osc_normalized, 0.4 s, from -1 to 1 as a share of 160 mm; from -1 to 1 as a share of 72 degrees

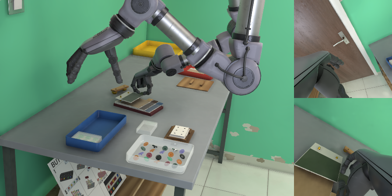R 289 -378 36, -1 1 -100, 76 -65 -2, 7, tips 15 30 109, 22 60 110, 5 45 64, -12 43 56, -28 40 51. L 415 289 318, 0 0 -100, -100 0 0, 96, tips 15 12 123, 26 -105 124, 5 -106 125, -16 -106 122, -40 -102 103. Base. Camera 308 1234 626, -3 -94 -35, -100 0 6

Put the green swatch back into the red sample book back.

[0.001, 0.002, -0.040, 0.000, 0.000, 0.000, 1.00, 0.000, 0.000, 0.000, 0.000, 0.000, 0.000, 0.000, 0.000, 0.000, 0.000, 0.000, 0.000, 0.000, 0.000, 0.000, 0.000, 0.000, 0.000, 0.000, 0.000, 0.000, -1.00, 0.000, 0.000, 0.000, 0.000, 0.000, 0.000, 0.000, 0.000, 0.000, 0.000, 0.000, 0.000, 0.000, 0.000, 0.000, 0.000, 0.000, 0.000]
